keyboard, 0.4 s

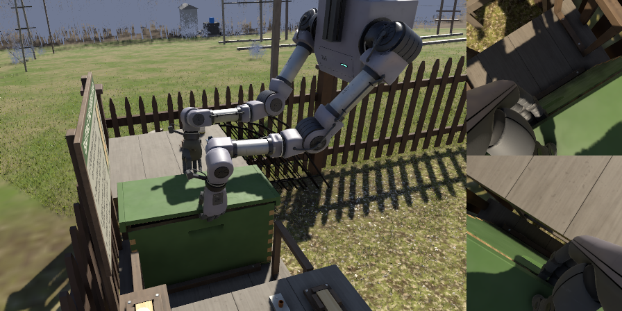R -175 678 1127, 13 61 -78, -20 79 58, 16, tips 17 38 122, 22 70 126, 5 69 125, -13 71 122, -33 71 109. L -110 682 929, -37 60 71, -17 -79 59, 18, tips 15 -35 123, 22 -68 125, 5 -67 125, -13 -67 122, -35 -81 110. Base. Camera 783, 0 47 88, 100 1 0

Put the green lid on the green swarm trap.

R> a1 f2 l1 x15 thumb -1 -2 0 middle 0 -2 -1 L> a1 f2 w1 x16 thumb -1 5 1 index 1 -2 1 middle 0 -1 0 little 0 -1 0
